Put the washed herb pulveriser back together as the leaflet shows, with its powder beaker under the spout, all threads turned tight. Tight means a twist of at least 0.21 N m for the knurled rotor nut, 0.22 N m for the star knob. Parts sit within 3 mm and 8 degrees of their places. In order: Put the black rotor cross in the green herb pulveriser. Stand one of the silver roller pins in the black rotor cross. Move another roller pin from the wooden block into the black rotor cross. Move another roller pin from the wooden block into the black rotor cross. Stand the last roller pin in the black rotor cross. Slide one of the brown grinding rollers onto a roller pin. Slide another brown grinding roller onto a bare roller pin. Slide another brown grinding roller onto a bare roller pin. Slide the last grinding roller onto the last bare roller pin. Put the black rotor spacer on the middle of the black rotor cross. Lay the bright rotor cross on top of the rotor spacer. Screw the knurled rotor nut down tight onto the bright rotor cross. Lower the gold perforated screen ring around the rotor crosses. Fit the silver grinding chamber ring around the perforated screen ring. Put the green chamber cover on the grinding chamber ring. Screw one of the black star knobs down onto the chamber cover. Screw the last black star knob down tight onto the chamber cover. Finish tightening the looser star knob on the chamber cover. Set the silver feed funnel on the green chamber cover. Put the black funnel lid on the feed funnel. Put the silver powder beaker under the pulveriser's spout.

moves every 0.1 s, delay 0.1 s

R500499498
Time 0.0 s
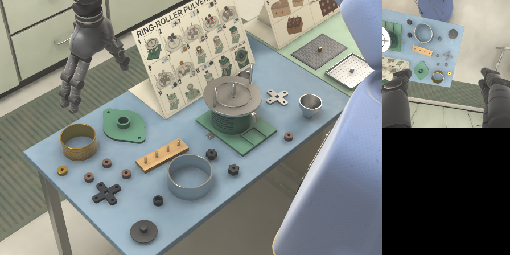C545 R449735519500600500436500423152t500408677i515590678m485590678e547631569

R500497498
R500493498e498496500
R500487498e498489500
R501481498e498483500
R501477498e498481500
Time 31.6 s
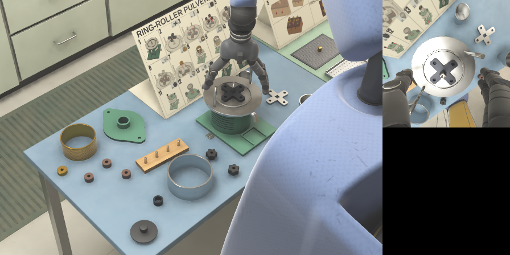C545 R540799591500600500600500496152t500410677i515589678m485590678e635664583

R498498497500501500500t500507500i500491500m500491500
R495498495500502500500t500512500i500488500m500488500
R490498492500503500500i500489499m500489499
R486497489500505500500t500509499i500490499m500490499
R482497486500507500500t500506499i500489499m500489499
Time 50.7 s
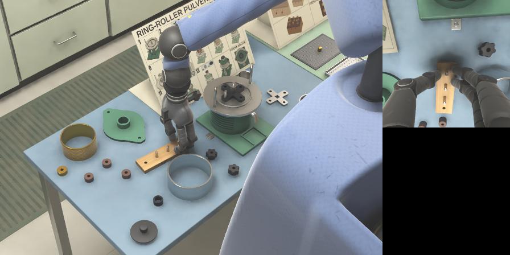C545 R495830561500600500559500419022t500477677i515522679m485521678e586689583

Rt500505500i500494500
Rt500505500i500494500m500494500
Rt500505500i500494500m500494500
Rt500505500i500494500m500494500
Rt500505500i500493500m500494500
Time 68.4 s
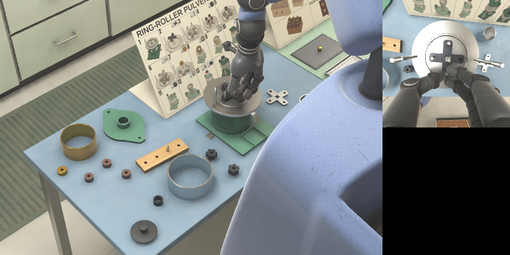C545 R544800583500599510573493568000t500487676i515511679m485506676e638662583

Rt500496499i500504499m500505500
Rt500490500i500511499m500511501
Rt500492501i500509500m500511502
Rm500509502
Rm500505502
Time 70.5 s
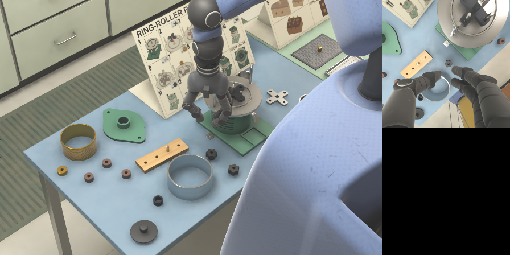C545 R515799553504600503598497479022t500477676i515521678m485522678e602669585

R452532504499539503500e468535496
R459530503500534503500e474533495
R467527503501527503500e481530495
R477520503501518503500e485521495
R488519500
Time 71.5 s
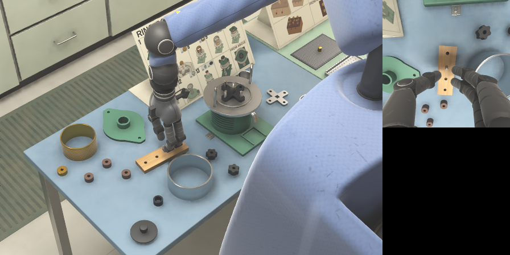C545 R487822555500600500559500419022t500477676i515521678m485522678e581690581

hold
hold
hold
R500501499
R500503498
R500504498
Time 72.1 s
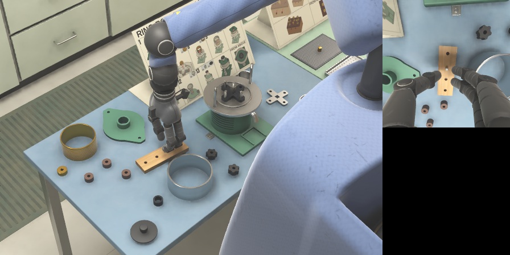C545 R487823555500600500559500419022t500477676i515521678m485522678e580691581

R500505498
R500505499
R500504499
R500504498
R500504498
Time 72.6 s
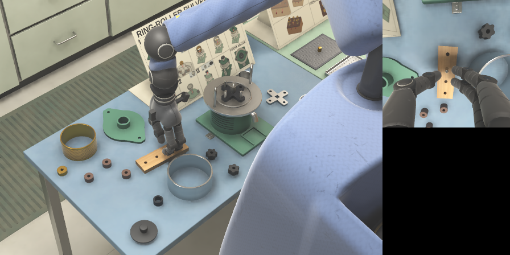C545 R487826555500600500558500419022t500477676i515521678m485522678e580693581

R500504499
R500504499
R500504499
R500504499
hold
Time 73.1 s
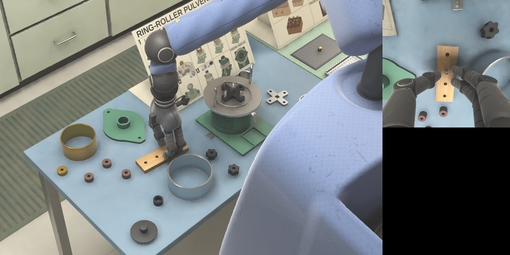C545 R487829555500600500559500419022t500477676i515521678m485522678e580695581

hold
hold
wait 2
Rt500505500i500496500m500496500
hold
Ri500496500m500496500
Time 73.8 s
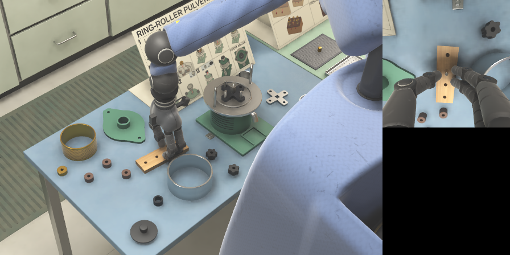C545 R487830555500600500559500419018t500479676i515520678m485520678e580695581

Rt500505500i500496500m500495500
Ri500496500
Rt500505500i500496500m500495500
Rt500505500i500496500m500495500
Rt500505500i500496500m500495500
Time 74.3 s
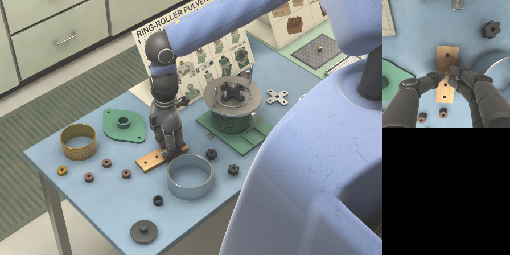C545 R487830555500600500559500419006t500485676i515515678m485514678e580695581

Rt500505500i500496500m500495500
Rt500499500i500501500m500495500
Rt500502499i500498499m500499499
Rt500505497i500496498m500498498
Rt500507497i500494498m500498498
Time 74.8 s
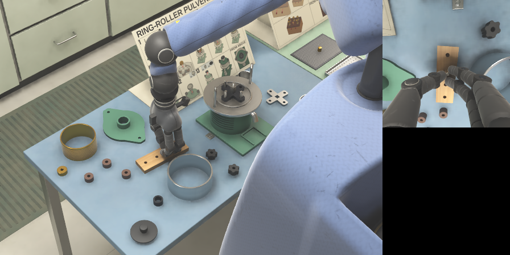C545 R487830555500600500559500419000t500489677i515513678m485508678e580695581

Ri500494498
R499498498
R499494498
R500489500t500503499
R502481503500501500500t500501500i500496499m500501501
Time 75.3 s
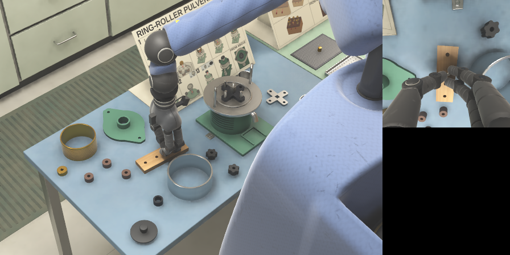C545 R487829555500600500558500419000t500491676i515512678m485507676e579695581

R503474507500505500500m500502501
R504471514500517500500t500501500i500497499e515485505
R507470520499530500500
R508469526499537500500t500502499
R510468530500541499500t500503499i500496499m500499500
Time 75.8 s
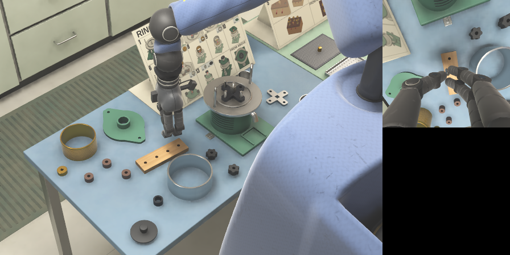C545 R490815563499600500530500404000t500490676i515512678m485508677e586688583

R511468530500543499500i500496498e514478504
R511468530500543499500t500504498i500495498m500498499e514473503
R512469531500542500500t500504498i500494498
R516472532500542500500t500505498i500494498m500498499
R522478531500542499500
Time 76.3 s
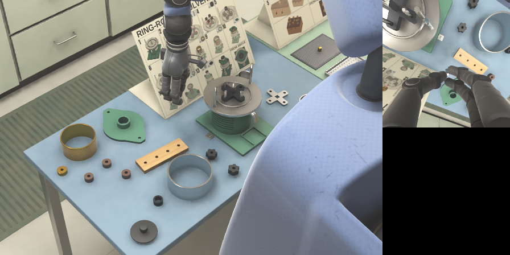C545 R496798581499600500452499412000t500491676i515512678m485507676e598679585

R525481532500543499500
R529487530500543499500
R533491528500542499500
R536495526500542500500
R538497523500542500500
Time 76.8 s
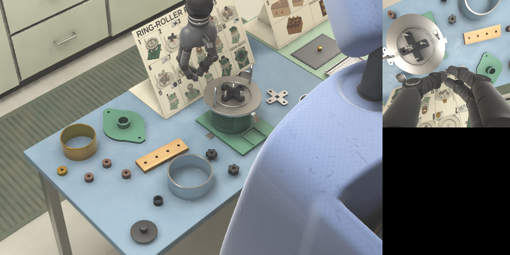C545 R512791598500600499403500475000t500491676i515512678m485506676e614680586

R540498517500542499500
R542499508500542499500
R541499496501542499500
R537499485501539500500
R530502480500532500500
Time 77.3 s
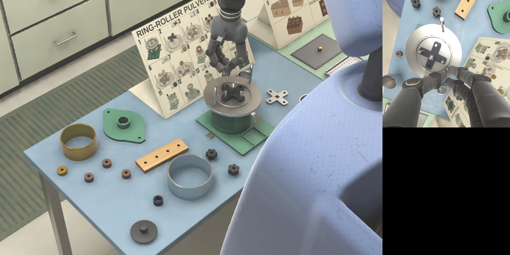C545 R534791603500600500414500552000t500491676i515512678m485506676e636684584

R523505481499523499500
R513509487499512499500e502456501
R506511492e488434503
R504508497500501500500e490450502
R506504497500501500500i500493497e497472500
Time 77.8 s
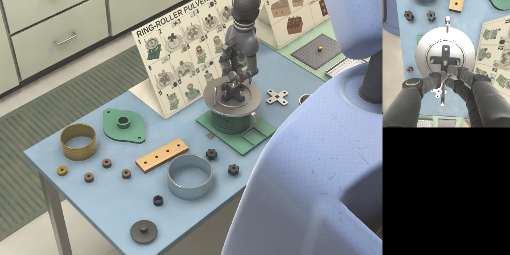C545 R542795596500600500432500573000t500491676i515512678m485506676e643678582

hold
Rt500503499
Rt500501500i500495499m500501501
Ri500496499
R499498499
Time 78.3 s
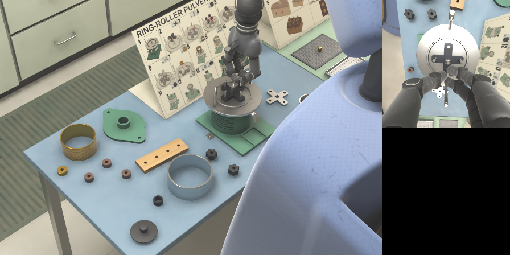C545 R544796596500600499433500574000t500490677i515512678m485507677e643670582

Rm500501500
hold
hold
hold
R501499499502500502500
R503500500503500503500
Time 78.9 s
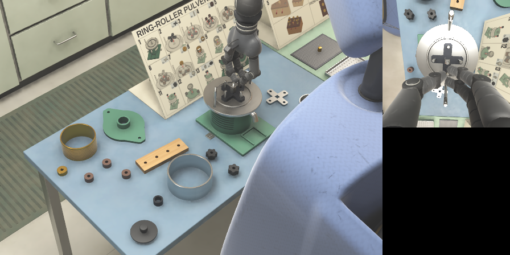C545 R544796596499600500433500574000t500490677i515512678m485508677e643670582

R505501501504500503500
R504501500503500503500
R502501499502500502500
R501501499
R500502499
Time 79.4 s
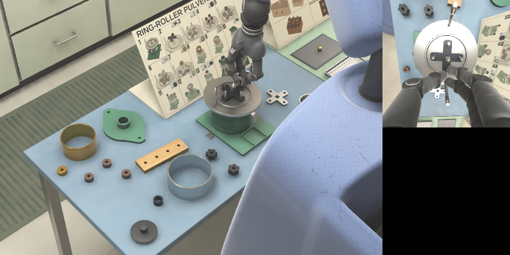C545 R545797597495600505433493574000t500490677i515512678m485508677e649671581

hold
R500501498
R500501498
R500501498
R499501498
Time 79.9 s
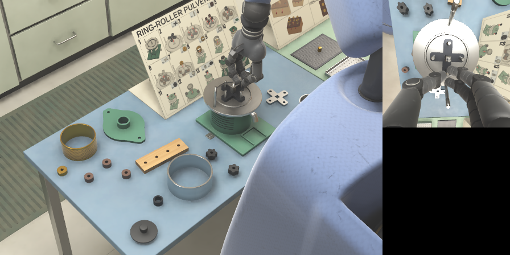C545 R546799597495600505433493574000t500490677i515512678m485508677e649672581

R499501498
R500501499
hold
hold
hold
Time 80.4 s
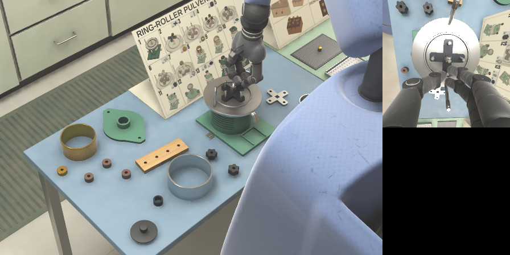C545 R546800597495600505433493574000t500490677i515512678m485508677e649673581

Rt500501499i500498499
Rt500499500i500501500
R499498498t500498500i500502500m500502500
Rt500497500i500503500m500504500
Rt500496500i500504500m500505500
Rt500491500i500508500m500509501
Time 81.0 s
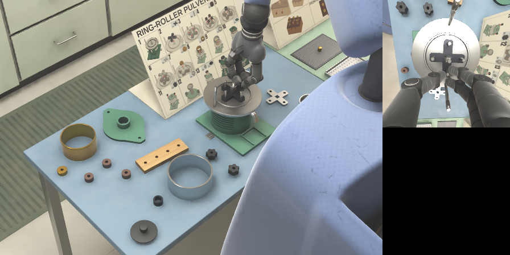C545 R545800597495600505433493574001t500488677i515514678m485509677e649673581

Rt500484500i500515500m500516501
Ri500511500
hold
hold
Rm500502500
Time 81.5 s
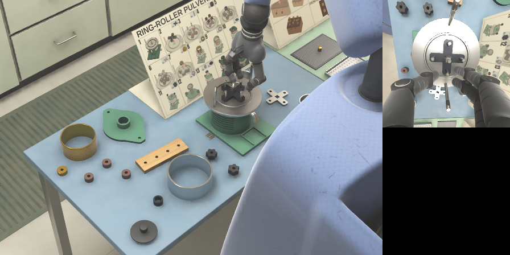C545 R545800597495600505433493574032t500472677i515527678m485526678e649673581

hold
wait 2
R500495499
R500490499
R497482496
R492474493e498488500
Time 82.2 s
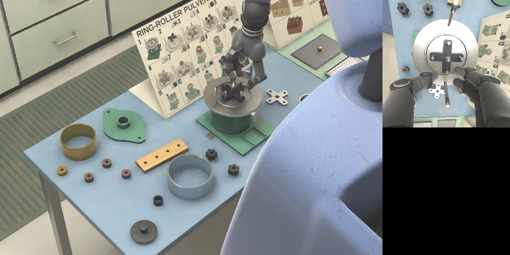C545 R545797597495600505433493574034t500471677i515528678m485527678e649672581

R483468486500499500500e488484502
R472466479499498499500e476485505
R462468472499497499500e466484506
R455474466499496499500
R452486463499497498500
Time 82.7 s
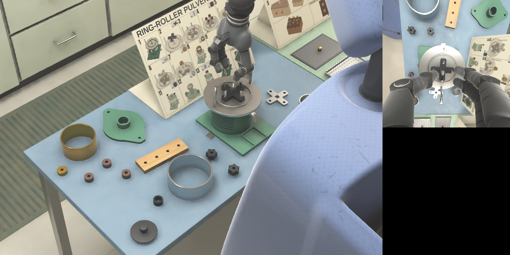C545 R531782587495600504430493571034t500471677i515528678m485528678e640664582

R450501463499497499500e445502507
R452517463499496499500e443509505
R454526465499496499500e444516503
R456531466499497499500e447523501
R455530466500497500500e447523498
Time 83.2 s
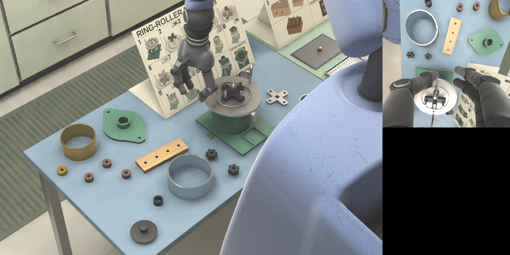C545 R505788568498600502426497567034t500471677i515528678m485528678e609665585

R456532466500497500500e447525495
R456532466500497500500e447524493
R456531465499497500500
R455530466499497500500
R457533467500496500500e449525484
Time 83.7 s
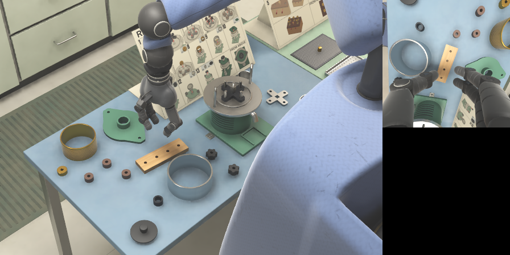C545 R483804552499600501422499563034t500471677i515528678m485528678e578677582

R458531468500496500500e452524482
R464528472e458523482
R471525477500498501500
R480521485
R490517491
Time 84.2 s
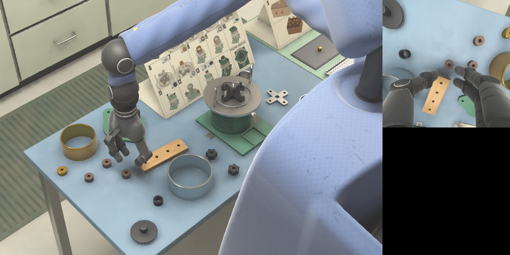C545 R461822535500600499419501558034t500471677i515528678m485528678e553690572

R496511496
R499507497
hold
hold
hold
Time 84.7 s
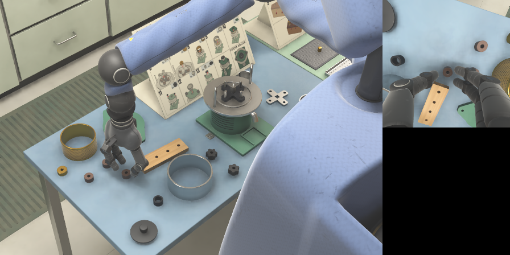C545 R459827534500600500419500558034t500471677i515528678m485528678e550695570

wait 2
R500500499
R499502499
R499503499500500499500
R500504499
R500504499
R500504499
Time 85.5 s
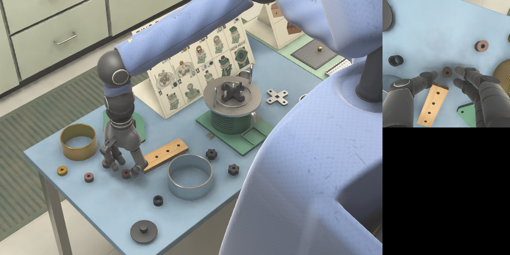C545 R459829534500600500419500558034t500471677i515528678m485528678e549696569

R500504499
R500505498
R500504498
R500504499
R500504499
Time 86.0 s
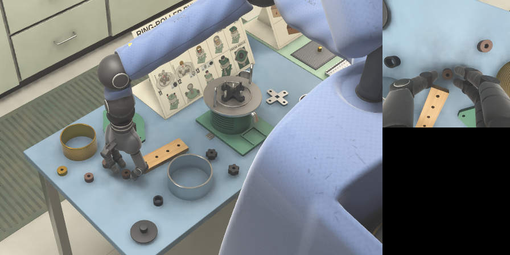C545 R459832534500600500419501558034t500471677i515528678m485528678e549698569

hold
hold
hold
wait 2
Rt500505500i500494500m500495500
hold
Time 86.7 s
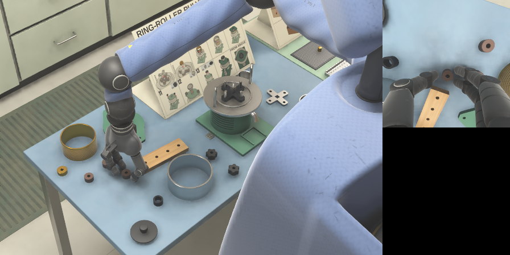C545 R459833534500600500419500558034t500471677i515528678m485528678e549699569

Rt500505500i500494500m500495500
Rt500505500i500494500m500495500
Rt500505500i500494500m500495500
Rt500505500i500494500m500495500
Rt500501500i500494500m500495500
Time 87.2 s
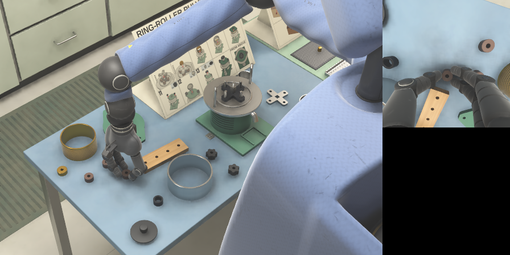C545 R459833534500600500419500558019t500478677i515519679m485521678e549699569

Rt500503499i500497499m500498499
Rt500507497i500495497m500496498
Rt500511495i500494496m500494497
Rt500511496i500493497
hold
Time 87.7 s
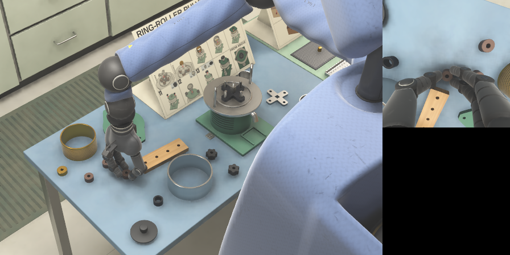C545 R459833534500600500419500558015t500480676i515517678m485518678e549699569

R500498499
R500495499m500493498e496495499
R501490500e499492501
R505482505
R511477512500501500500
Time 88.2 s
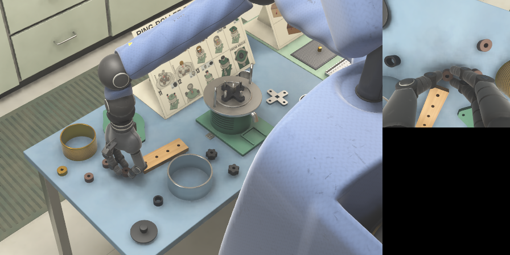C545 R460831535500600500419500558015t500480676i515517678m485519678e549697569

R519473522500503500500
R526473530500505500500
R533472537500506499500e538480517
R536470541500506499500e543477517
R536470542500506500500e545478515
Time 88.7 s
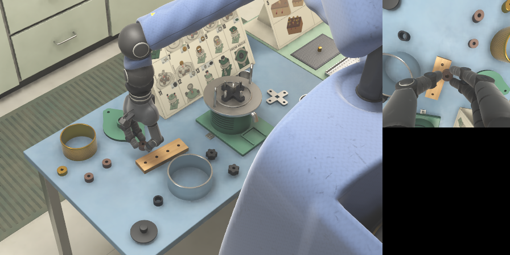C545 R471818548500600500423500563015t500480676i515517678m485519678e565687577

R536470542500506499500e545480513
R535469543500506499500e542480511
R537472542500506499500e544483509
R536468543501506500500e543482506
R537471542500506499500e543484505
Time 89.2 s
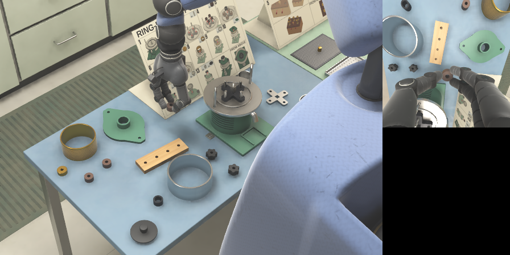C545 R491802572500600500430500572015t500480676i515517678m485519678e590675584

R539471541500506499500e542484503
R542472538501506499500e542484501
R549479529500507499500e549490500
R555483521500506500500e555494498
R558490511501506500500e556496496
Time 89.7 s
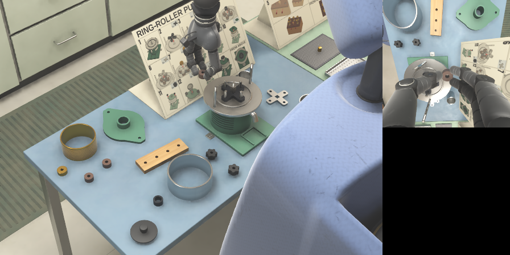C545 R518787595500600500441500580015t500480676i515517678m485519678e616666585

R557498503500506499500
R549502499500505499500
R538506498500503499500
R523508498
R512510498
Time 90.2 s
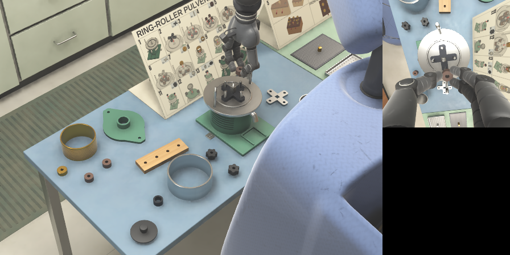C545 R543787596500600501447499585015t500480676i515517678m485519678e643667582

R505507498
R501503499
hold
hold
hold
hold
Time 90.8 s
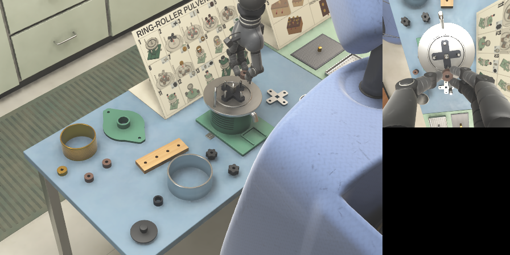C545 R546791596500600500447500585015t500480676i515517678m485519678e646669582

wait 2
R498500498
R497501497
R497502497
R497502497
R496502497
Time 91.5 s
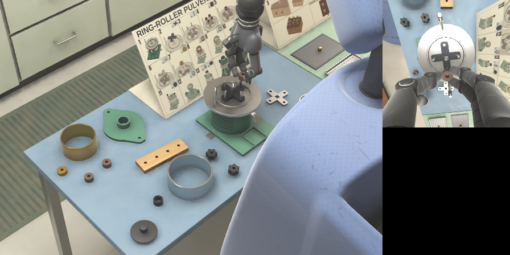C545 R545792596500600500447500585015t500480676i515517678m485519678e645669582

R497502497
R498503497
R500503498
R500503499
R500503499
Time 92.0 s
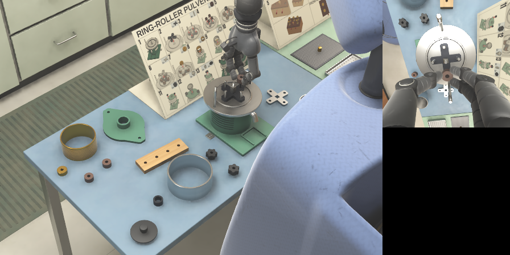C545 R544795596500600500447500585015t500480676i515517678m485519678e643671582

R499503498
R499503498
R500503499
R500502499
R500502498
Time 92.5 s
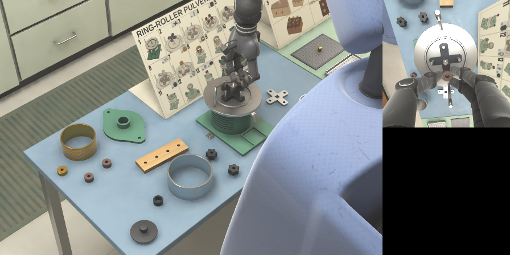C545 R544797596500600500447500585015t500480676i515517678m485519678e643672582

R500503498
R500503499
R500503499
R500503498
R500503498
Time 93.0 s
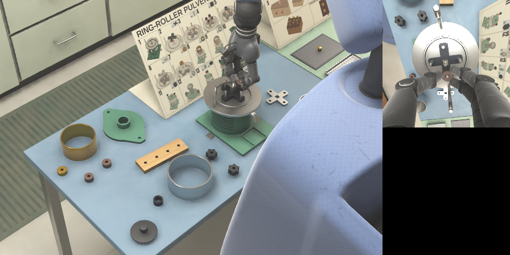C545 R544799596500600500447500585015t500480676i515517678m485519678e642673583

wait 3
Rt500509497
Rt500504499i500497499m500496499
Rt500499500i500501500m500501500
Rt500498500i500502500m500502500
Rt500497500i500503500m500503500
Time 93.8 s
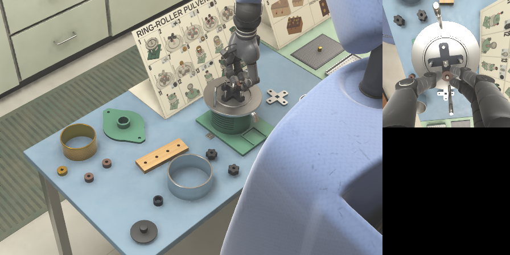C545 R544800596500600500447500585017t500479677i515518678m485520678e642674583

Rt500497500i500504500m500504500
Rt500493500i500509500m500508500
Ri500507500m500506500
hold
hold
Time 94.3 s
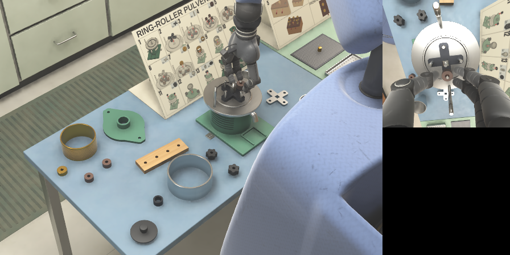C545 R544800596500600500447500585032t500472677i515527678m485527678e642674583

hold
R500497499
hold
R499494498
R500489498
R500480498e501491499
R501471498e505485498
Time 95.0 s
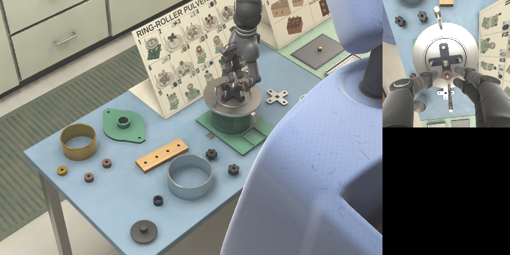C545 R544799596500600500447500585034t500471677i515527678m485527678e643673582

R506465495500497500500e511484497
R515462489500492499500e522484494
R524475485500481499500e525489493
R532501480500467499500e531502491
R533518480500459500500e529505491
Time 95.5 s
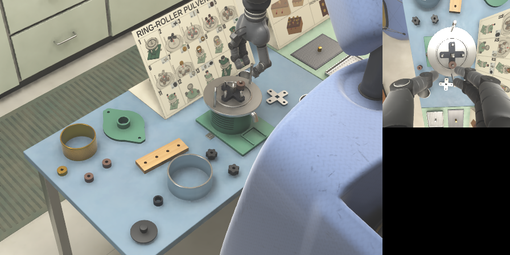C545 R548783593500600501440499580034t500471677i515527678m485528678e652665580

R533527480499457499500
R530527481499457499500
R529530481500457499500
R528529482500456500500e525514490
R528531482500456500500e524512490
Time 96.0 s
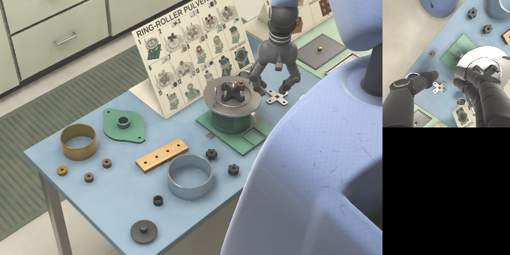C545 R567796582500600501400500506034t500471677i515527678m485528678e666670575

R526533484500459500500e518512492
R522535486500463500500e514512494
R517537488500474500500
R512536491500489500500
R507531494
